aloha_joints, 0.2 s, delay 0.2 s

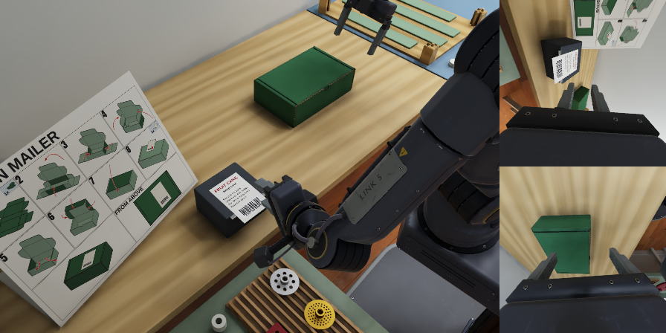R joints -16 32 -17 91 14 54 -96, 522 -135 161, 9 37 -92, -100 4 -8, 102. L joints 69 5 -3 126 -108 -62 -48, 336 424 177, 85 -27 -46, 47 0 88, 32. Torso joints 492. Base. Camera 9 802 808, 46 -48 -74, -72 -69 0
[1.202, 0.095, -0.047, 2.199, -1.881, -1.076, -0.839, 0.29, -0.271, 0.565, -0.303, 1.582, 0.242, 0.934, -1.678, 0.93, 0.492, 0.000, 0.000, 0.000]

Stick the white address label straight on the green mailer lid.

[1.225, 0.102, -0.071, 2.202, -1.941, -1.143, -0.874, 0.29, -0.272, 0.565, -0.303, 1.582, 0.241, 0.934, -1.678, 0.93, 0.492, 0.000, 0.000, 0.000]
